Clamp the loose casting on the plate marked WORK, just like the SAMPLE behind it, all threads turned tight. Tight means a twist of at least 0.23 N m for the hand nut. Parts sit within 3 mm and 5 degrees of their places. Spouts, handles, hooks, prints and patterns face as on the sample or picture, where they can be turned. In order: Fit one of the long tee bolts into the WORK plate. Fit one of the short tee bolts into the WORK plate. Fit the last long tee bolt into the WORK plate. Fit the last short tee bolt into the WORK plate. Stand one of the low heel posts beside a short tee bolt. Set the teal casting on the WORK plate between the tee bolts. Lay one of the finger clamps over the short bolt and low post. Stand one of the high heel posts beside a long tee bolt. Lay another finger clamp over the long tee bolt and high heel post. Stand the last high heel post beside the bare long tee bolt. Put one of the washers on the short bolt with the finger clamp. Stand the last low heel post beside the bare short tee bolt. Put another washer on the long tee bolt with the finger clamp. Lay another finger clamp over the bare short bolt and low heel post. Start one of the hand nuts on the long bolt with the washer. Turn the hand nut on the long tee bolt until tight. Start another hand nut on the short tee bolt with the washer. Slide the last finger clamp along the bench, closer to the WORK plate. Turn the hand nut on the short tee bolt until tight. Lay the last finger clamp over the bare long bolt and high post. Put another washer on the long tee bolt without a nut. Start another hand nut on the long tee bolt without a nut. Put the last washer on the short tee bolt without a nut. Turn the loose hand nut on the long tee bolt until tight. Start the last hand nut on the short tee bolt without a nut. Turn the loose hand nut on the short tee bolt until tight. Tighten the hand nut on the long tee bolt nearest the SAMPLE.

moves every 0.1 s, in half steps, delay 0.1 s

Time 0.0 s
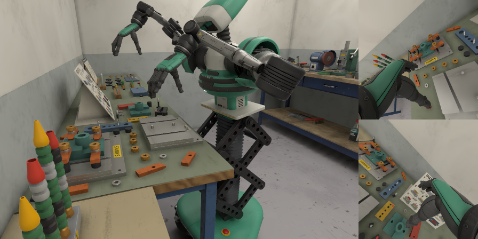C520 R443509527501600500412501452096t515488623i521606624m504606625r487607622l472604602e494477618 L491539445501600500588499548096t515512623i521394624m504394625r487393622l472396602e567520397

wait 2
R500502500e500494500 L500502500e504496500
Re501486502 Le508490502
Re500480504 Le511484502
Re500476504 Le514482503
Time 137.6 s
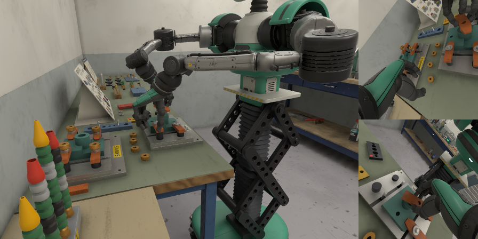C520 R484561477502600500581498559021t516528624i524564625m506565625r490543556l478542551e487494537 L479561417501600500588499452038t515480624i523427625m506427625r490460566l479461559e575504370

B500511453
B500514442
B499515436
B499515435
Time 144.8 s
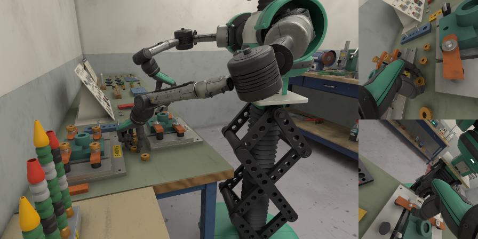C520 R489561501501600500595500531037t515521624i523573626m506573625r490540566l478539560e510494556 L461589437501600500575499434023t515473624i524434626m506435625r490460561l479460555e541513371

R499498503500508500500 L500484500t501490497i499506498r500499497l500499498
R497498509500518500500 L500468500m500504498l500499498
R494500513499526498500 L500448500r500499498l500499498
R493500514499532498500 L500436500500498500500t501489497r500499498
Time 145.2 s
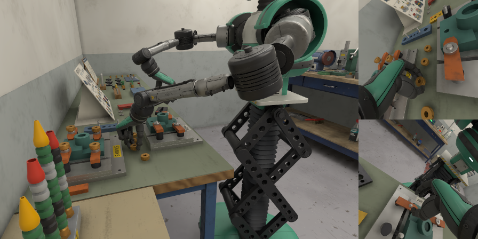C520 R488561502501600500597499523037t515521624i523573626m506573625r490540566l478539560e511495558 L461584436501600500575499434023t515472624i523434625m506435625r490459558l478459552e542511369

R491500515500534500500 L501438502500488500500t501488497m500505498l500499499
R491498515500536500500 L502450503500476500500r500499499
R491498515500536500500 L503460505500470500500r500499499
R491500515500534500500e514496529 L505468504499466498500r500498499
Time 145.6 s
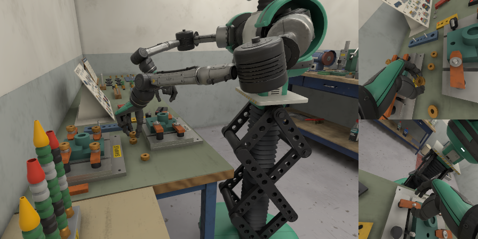C520 R486560505501600500600499496037t515521624i523573626m506573625r490540566l478539560e513496564 L461572437501600500582499443023t515472624i523434625m506435625r490458556l478458551e543508367

R491500515500534500500e513494527 L506472506499464498500
R489500516500536500500 L507472507500462500500
R491500515500536500500 L509474511500462500500
R492498517500536500500 L510474512500464500500
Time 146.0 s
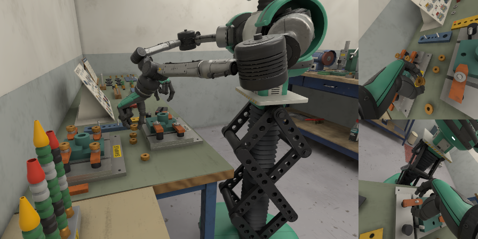C520 R484561508501600500596499473038t515521624i523573626m506573625r490540566l478539560e515495568 L462567438501600499593499464023t515472624i523434625m506435625r490457556l478458551e543507367

R492498517500534500500 L514478515500464500500
R491500515498534501500 L515480516500464500500e483498514
R491500515498536501500 L516484518500464500500e479498516
R491498515500536500500 L517484520500464500500
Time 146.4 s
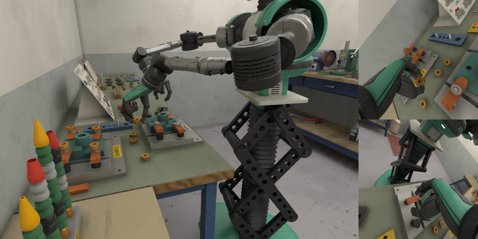C520 R482561512501600499584499446038t515521624i523573626m506573625r490540566l478539560e520496576 L465561441501600500600499494023t515472624i523434625m506435625r490457556l478458551e539507370

R491500515500536500500e516494525 L520490520500464500500
R491500515500534500500 L520492520498464501500
R491498515500534500500 L520496520500464500500
R492498517500536500500 L520498520500464500500
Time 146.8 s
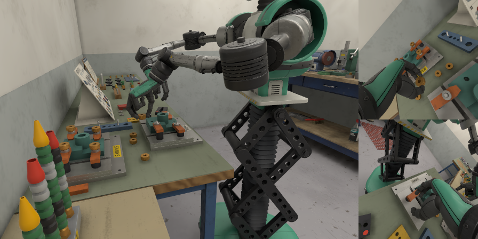C520 R480561515501600500567499425038t515521624i523573626m506573625r490540566l478539560e524495582 L470559445500600500598500522023t515472624i523434625m506435625r490457556l478458551e534510376

R492500517500536500500 L520498520500464500500
R491500515500534500500 L521500522499464498500
R493500512500528500500 L521500522499464498500
R494498509498520501500 L519498521500464500500e475510542
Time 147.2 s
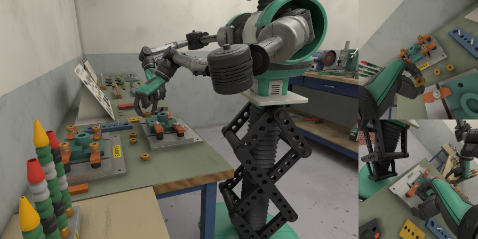C520 R478561519502600500545499411038t515521624i523573626m506573625r490540566l478539560e529496587 L474559450501600500588499548023t515472624i523434625m506435625r490457556l478458551e529513384

R495498508498510501500 L519498521500464500500e475508542
R495500508500504500500 L520498520500464500500e477502541
R497500507 L518500517499472498500e480496532
L512498511500480500500e485492524
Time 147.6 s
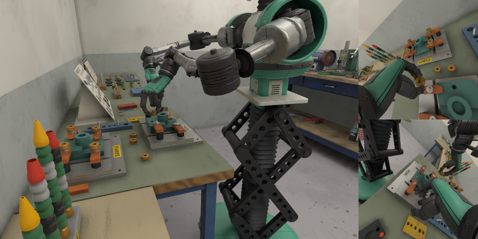C520 R477561520501600499538499408038t515521624i523573626m506573625r490540566l478539560e530496588 L478559454501600500574500567023t515472624i523434625m506435625r490457556l478458551e525514390

L511500510500488500500e490492514
L507498507500494500500e492490510
L505498504e493488504
L502500503e496488500
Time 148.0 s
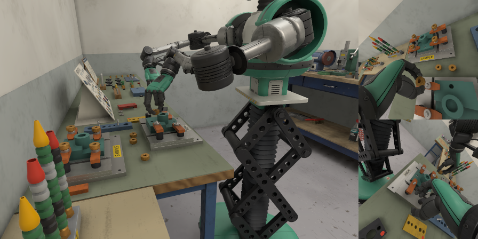C520 R477560521501600499538499408038t515521624i523573626m506573625r490540566l478539560e530496588 L480559456500600500566500575023t515472624i523434625m506435625r490457556l478458551e522512394

R500500500 L501500502e497492499
hold
hold
hold
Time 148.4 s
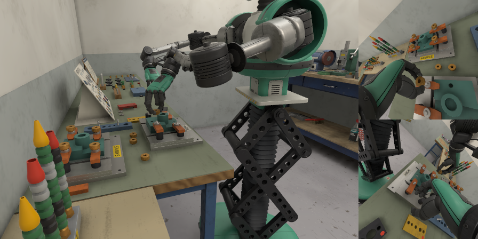C520 R476561521501600499538499408038t515521624i523573626m506573625r490540566l478539560e530496588 L480559457501600500566500575023t515472624i523434625m506435625r490457556l478458551e521511394

L502508499
L503518498e501496497
L502524499e499490498
L500522500t502489498i499507499e497492499
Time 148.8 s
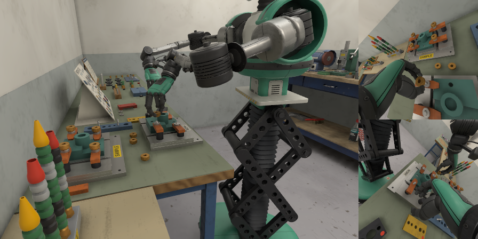C520 R476560521501600499538499408038t515521624i523573626m506573625r490540566l478539560e530495588 L481563456501600500566500575023t515472624i523434625m506435625r490457556l478458551e522510394

L501518502e497494499
L502514499e497492499
L500508500e497488499
L500506500e497490502
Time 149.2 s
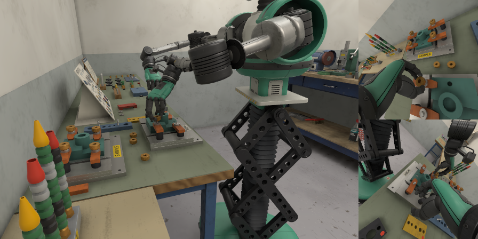C520 R476561521501600499538499408038t515521624i523573626m506573625r490540566l478539560e530496588 L481566456501600500566500575023t516472625i524434626m506435625r490457556l478458551e521508394

L501504502e497490499
Le500498500
hold
hold
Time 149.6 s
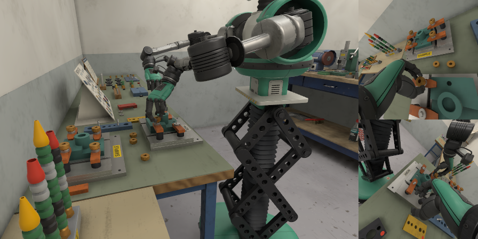C520 R476561521501600499538499408038t515521624i523573626m506573625r490540566l478539560e530495588 L481567457501600500566500575023t516472625i524434626m506435625r490457556l478458551e521507394

L499498498500522500500
L497498499500548500500
L499498498500576500500
L500498500502596499500t500488497i499507498m500503499e539466425
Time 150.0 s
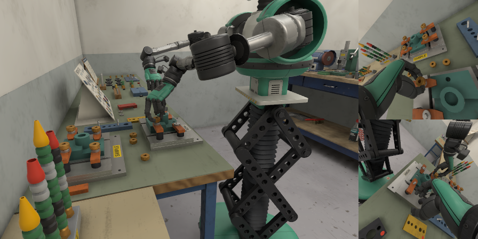C520 R476561521501600499538499408038t515521624i523573626m506573625r490540566l478539560e530495588 L480567456501600500587499549023t517473625i524434626m506435625r490457556l478458551e524505387

L500498500502604499500
L500498500500606500500
L500498500501606502500e552470440
L503500501502604499500
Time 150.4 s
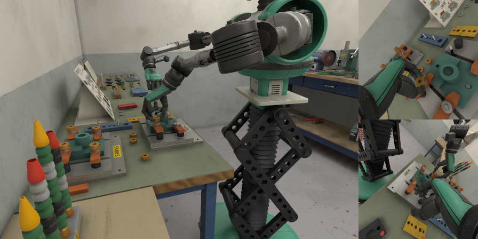C520 R477561521501600499538499408038t515521624i523573626m506573625r490540566l478539560e530496588 L481567457501600499596498473023t516472625i524434626m506435625r490457556l478458551e534498372

L502500499502592499500e523462476
L500500500503578501500
L497500499502572499500
L497500499502570499500t499488497
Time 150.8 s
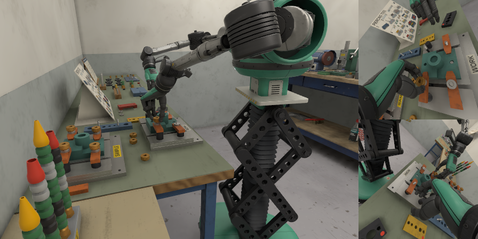C520 R477561521501600499538499408038t515521624i523573626m506573625r490540566l478539560e530496588 L481567457501600499567499426023t516472625i524434626m506435625r490457556l478458551e537493369

L500498500500568500500
L500498500500570500500e484510515
L500500500502580499500
L501500502502590499500
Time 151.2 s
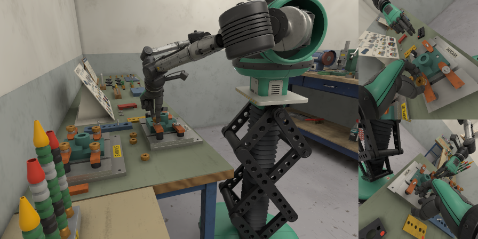C520 R477561521501600499538499408038t515521624i523573626m506573625r490540566l478539560e530495588 L480567456501600499513499401023t516472624i524434626m506435625r490457556l478458551e533494373

L501500502502600499500e457524552
L501500502500604500500
L501500502500606500500
L500500500500608500500e449506587
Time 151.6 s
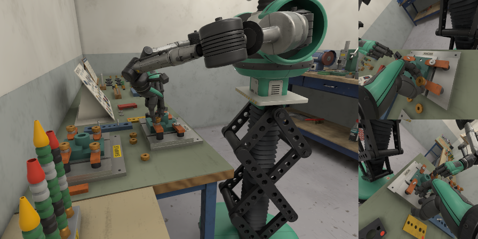C520 R476561521501600499538499408038t515521624i523573626m506573625r490540566l478539560e530496588 L480567457501600500441501419023t516472624i524434626m506435625r490457556l478458551e523500386

L500500500500608500500
L502500499500608500500
L502500499498608501500e470492583
L499500498498608501500
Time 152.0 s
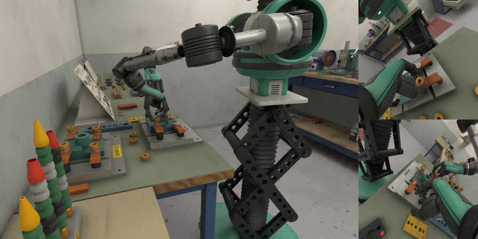C520 R476561521501600499538499408038t515521624i523573626m506573625r490540566l478539560e530496588 L480567457502600501403502477023t515472624i524434626m506435625r490457556l478458551e516500400

L499500498498594501500
L501500497497572502500t499489497m500503499e491484537
L501500497497546502500t500495499i500503499m500502500
L499500498498524501500t501500500i500499500m500499500
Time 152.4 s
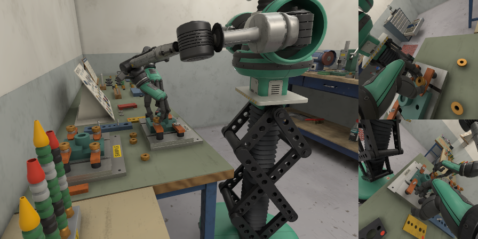C520 R476561521501600499538499408038t515521624i523573626m506573625r490540566l478539560e530495588 L480567456501600500408501540023t515472624i524434626m506435625r490457556l478458551e513497413

L500500500500512500500t500501500
Lt500502500i500498500m500498500
Lt500502500i500498500m500498500
Lt500503500i500497500m500497500
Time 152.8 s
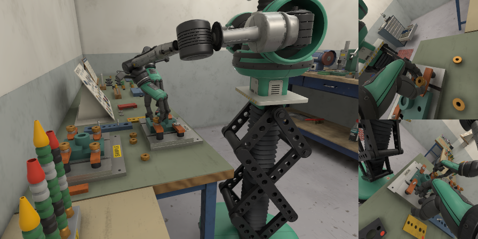C520 R476561521501600499538499408038t515521624i523573626m506573625r490540566l478539560e530496588 L480567456502600500411501545028t515475625i524432626m506433625r490457556l478458551e513497414

Lt500503500i500497500
Li500497500r500501502l500501501
L500500500500498500500i500499500m500499500r500504504l501502505
L502500499499482503500m500499500r500501505l500501503
L502500499499460503500r500501503l501502503
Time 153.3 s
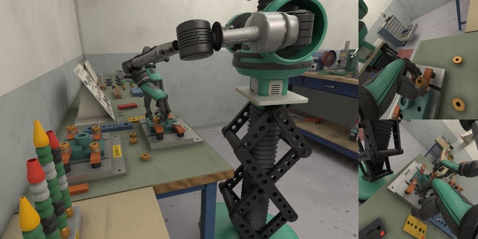C520 R477561521501600499538499408038t515521624i523573626m506573625r490540566l478539560e530495588 L480567457501600500410501543033t515477625i524429626m506430625r490459559l478460554e513497413

L500500500501434502500r499499504l501502503
L500500500501410502500e512508452
L502500499503400501500r500499503l500500502
L502498499503398501500r500500502l500500502
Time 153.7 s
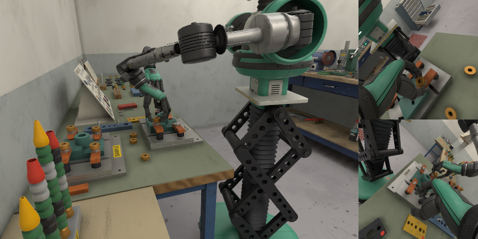C520 R476561521501600499538499408038t515521624i523573626m506573625r490540566l478539560e530495588 L480567457500600499401499490033t515478625i524429626m506430625r490459563l479462557e515499403

L500500500502396499500e532502417
L500500500502396499500r500501501l500500501
L500498500503396501500r500501501
L500498500501396502500e554486415
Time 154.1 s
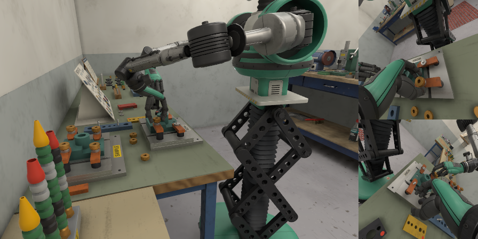C520 R476561521501600499538499408038t515521624i523573626m506573625r490540566l478539560e530496588 L480568457500600499436500423033t515478625i524429626m506430625r490459565l478462559e524500385

L500500500501396502500r500501501
L500500500501396502500
L501498502504408502500e538466456
L501498502504426502500
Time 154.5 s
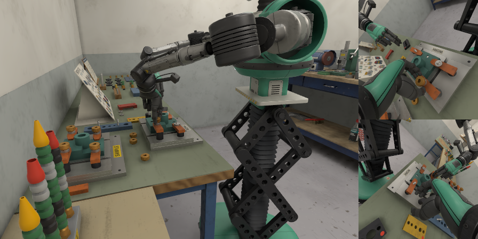C520 R477561521501600499538499408038t515521624i523573626m506573625r490540566l478539560e530496588 L480568456501600498500498400033t515478625i524429626m506430625r490460566l478462559e532496375

L500498500501434502500e513458487
L503502501500436500500e503456498
L503500501500438500500
L501498502502440499500
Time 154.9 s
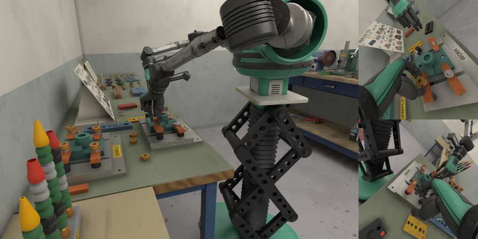C520 R477561521501600499538499408038t515521624i523573626m506573625r490540566l478539560e530495588 L480568456500600499555499416033t515478625i524429626m506430625r490460566l478462559e535486371

L500500500501434502500
L500500500501420502500e493528504
L497498499501408502500
L496498500501402502500e463526538
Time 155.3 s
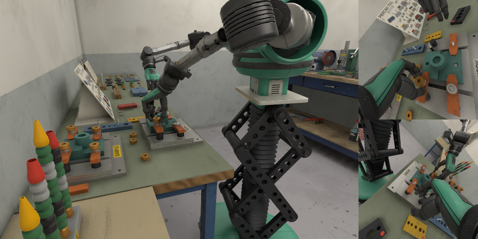C520 R477561521501600499538499408038t515521624i523573626m506573625r490540566l478539560e530495588 L481568456501600500586499449033t515478625i524429626m506430625r490460566l478462559e535490371

L498498501500398500500
L500500500500396500500e446524571
L500502500500394500500
L500500500499394498500e452530584
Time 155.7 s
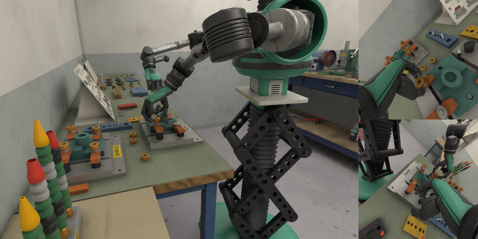C520 R477561521501600499538499408038t515521624i523573626m506573625r490540566l478539560e530495588 L480568456500600501598500521033t515478625i524429626m506430625r490460566l478462559e526495381

L503502501499398498500
L503502501499418498500e474522562
L503500501499440498500t500496499i500505499m500502500e479496549
L502498499499464498500t500494499i500507499m500505500e486484530
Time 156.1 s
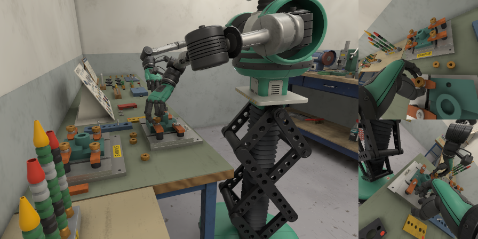C520 R476561521501600499538499408038t515521624i523573626m506573625r490540566l478539560e530495588 L480568456499600501556500583033t515477625i524429626m506430625r490460566l478462559e517501399

L502500499499482498500t500495500
Lt499500500i500504500m500505500e495490508
L500500500500498500500t500502500i500499500m500505500
Lt500496499i499501500m500501499
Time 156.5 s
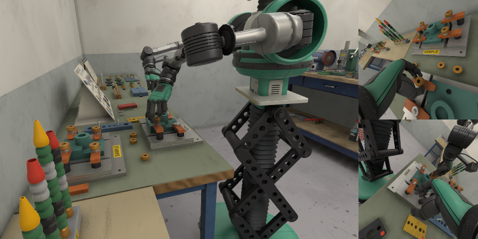C520 R477561521501600499538499408038t515521624i523573626m506573625r490540566l478539560e530496588 L480568456500600500544500590025t515475624i524435625m506435625r490460566l478462559e516498401

Lt501490498i499502499m500501499r500499498l501499498
Lr500500497l501499497
Lt500494499r500500497
L500498500500512500500t500493499i500503499m500503499r500500497l501500498
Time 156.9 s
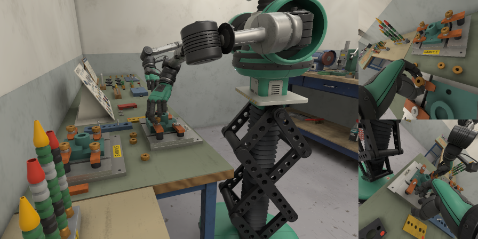C520 R477561521501600499538499408038t515521624i523573626m506573625r490540566l478539560e530496588 L480568456500600500544500590024t515473624i523435625m506434625r490460564l479461558e516498401

L499498498499532498500i500504500m500504499r500500497l501500498
L498500497499558498500t500492498i500504499r500500497l500500498
L499500498500584500500i499505499r500500497l500500498
L500500500500598500500t500491498l500500498e533466429
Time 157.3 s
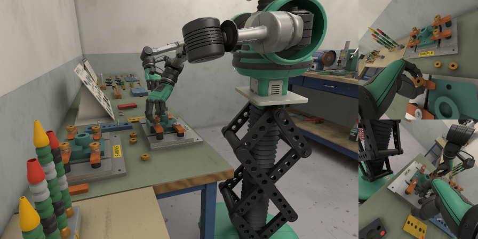C520 R476561521501600499538499408038t515521624i523573626m506573625r490540566l478539560e530496588 L480568456501600500570500571023t516473624i524435625m506435625r490460560l479461554e519495393

L502500499500602500500t500490498m500504498r500499497l500499498
L502500499500604500500t500489497m500505498e550472423
L500500500500606500500l500499499
L500500500500604500500i500506499r500499499l500499499e549476442
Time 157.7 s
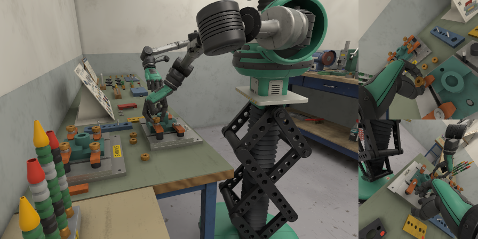C520 R477561521501600499538499408038t515521624i523573626m506573625r490540566l478539560e530495588 L480568456501600499600499503022t516473624i523435625m506435625r490459557l479460552e529489378

L502500499500602500500t499490498
L502500499502590499500e521458481
L499500498503570501500r499499499l500499499
L497500499501554502500
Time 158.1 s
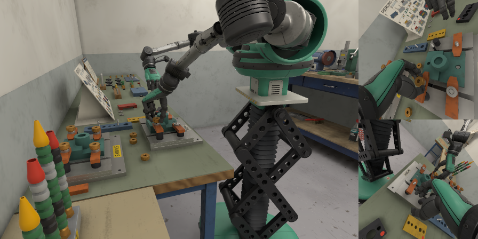C520 R477561521501600499538499408038t515521624i523573626m506573625r490540566l478539560e530496588 L481568456501600499578499437022t516473624i524436626m506435625r490458557l478459551e534481373

L497500499500548500500
L496500498500548500500e494494509
L496500498500550500500e503532491
L500500500500554500500e505566485
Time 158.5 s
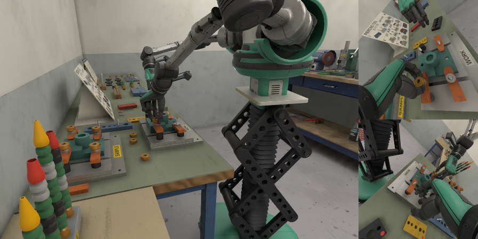C520 R477561521501600499538499408038t515521624i523573626m506573625r490540566l478539560e530495588 L480568456500600499550499413022t516473624i524436626m506435625r490458556l478458551e533481374

L502500499500556500500e502572492
L502500499500564500500
L499500498500580500500
L500500500500594500500
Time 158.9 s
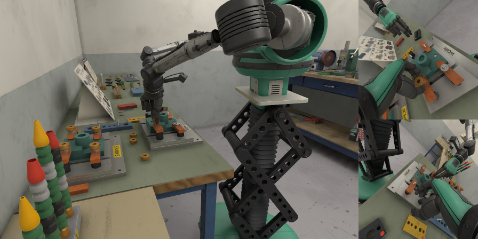C520 R477560521501600499538499408038t515521624i523573626m506573625r490540566l478539560e530495588 L480568456500600499507499400022t516473624i524436626m506435625r490458556l478458551e531494375

L500500500500600500500
L500500500500604500500
L500500500498604501500e449508583
L501500502498604501500
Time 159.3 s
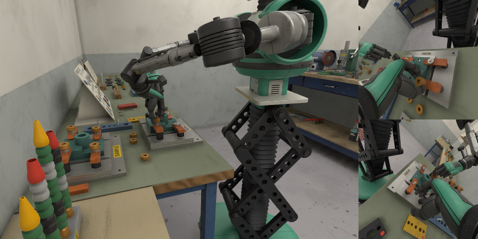C520 R476561521501600499538499408038t515521624i523573626m506573625r490540566l478539560e530496588 L480568456500600501437501423022t516473624i524436626m506435625r490458556l478458551e521499390

L500500500497604499500e458492594
L500500500496606500500
L499500498497606502500e474484581
L499500498497598502500
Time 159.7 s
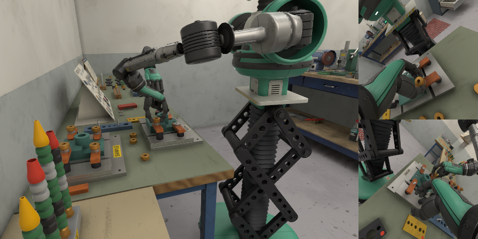C520 R476561521501600499538499408038t515521624i523573626m506573625r490540566l478539560e530495588 L480568457501600501401501490022t516473624i524436626m506435625r490458556l478458551e514497408

L499498498497578502500
L499500498498556501500t499493498i499504499m500503499
L499500498498534501500t500498500i500501500m500501500
L499500498498516501500t500501500i500499500m500499500
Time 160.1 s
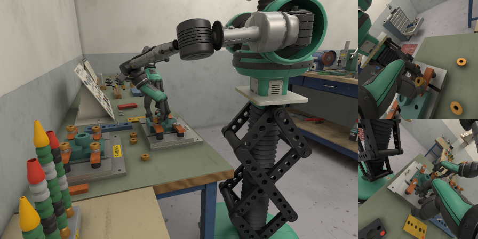C520 R477561521501600499538499408038t515521624i523573626m506573625r490540566l478539560e530495588 L480568456501600501409501540023t516473624i524436626m506435625r490458556l478458551e513496414

Lt500501500i500498500m500498500
Lt500502500i500498500m500498500
Lt500502500i500497500m500497500
L500498500t500503500i500497500m500497500
Li500496500r500501502l500501501
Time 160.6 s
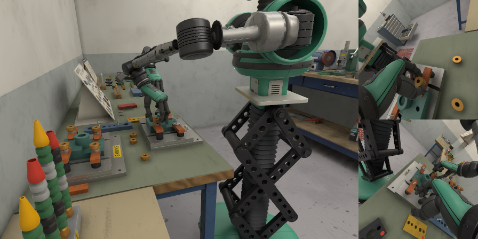C520 R476561521501600499538499408038t515521624i523573626m506573625r490540566l478539560e530495588 L480568456501600500410501544029t516476624i524432626m506432625r490458556l478458551e513496414

Lt499501500r500501504l500501503
Lm500499500l501503504
Li499500500r500501506l501502505
Ll501500502
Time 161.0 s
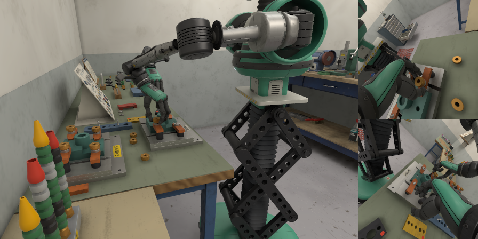C520 R477561521501600499538499408038t515521624i523573626m506573625r490540566l478539560e530495588 L480568456501600500410501544033t515477624i524429626m506430625r490459560l478460554e513496414

Lr500501505l500500502
Lr500500502l500500502
Lr500500502
L501498502500486500500l501500502e501494497
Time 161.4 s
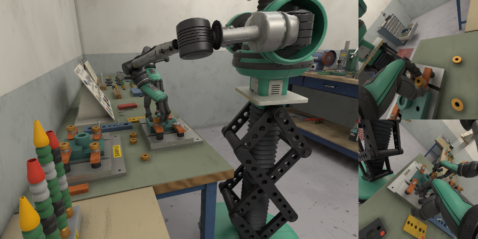C520 R477561521501600499538499408038t515521624i523573626m506573625r490540566l478539560e530495588 L480568456501600500410501544033t515477624i524429626m506429625r490460565l478461557e513496414

L501498502499464503500
L501500502499436503500
L503500501502412499500l500500501e512510452
L502500499502400499500
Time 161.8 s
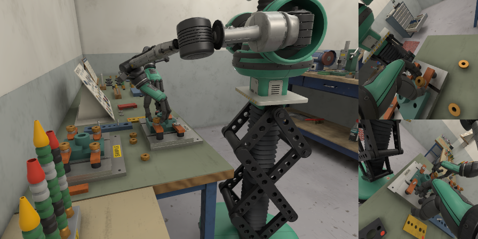C520 R477561521501600499538499408038t515521624i523573626m506573625r490540566l478539560e530496588 L480568457500600499401500510033t515477624i523429626m506429625r490460566l479461559e514497408

L501500497503396501500
L500500500503396501500e531500416
L500498500503396501500
L500498500501396502500
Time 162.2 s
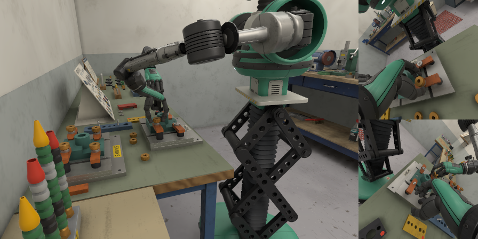C520 R476560521501600499538499408038t515521624i523573626m506573625r490540566l478539560e530495588 L480568457500600499422500438033t515477624i523429626m506429625r490460566l478461559e520497391

L502500499501396502500e549488418
L500498500503396501500
L500498500503398501500e548470438
L501500502503410501500
